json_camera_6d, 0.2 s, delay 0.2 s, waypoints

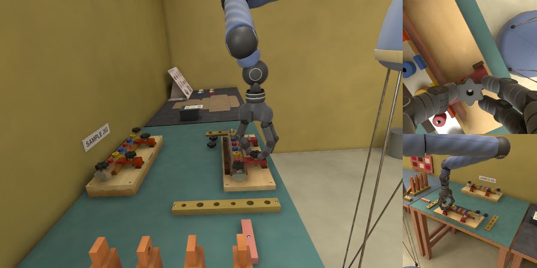R 187 60 772, 10 93 36, 82 13 -56, 27, tips 0 -26 176, 15 25 177, -15 23 177. Camera 426, -9 -93 -36
{"arm": {"position": [0.187, 0.060, 0.772], "rotation": [0.568, -0.348, 0.746, 0.818, 0.133, -0.560], "gripper": 0.027, "thumb": [0.000, -0.026, 0.176], "index": [0.015, 0.025, 0.177], "middle": [-0.015, 0.023, 0.177]}}

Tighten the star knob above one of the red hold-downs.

{"arm": {"position": [0.188, 0.060, 0.773], "rotation": [0.930, -0.213, 0.299, 0.354, 0.307, -0.883], "gripper": 0.010, "thumb": [0.000, -0.009, 0.170], "index": [0.015, 0.012, 0.173], "middle": [-0.015, 0.012, 0.174]}}
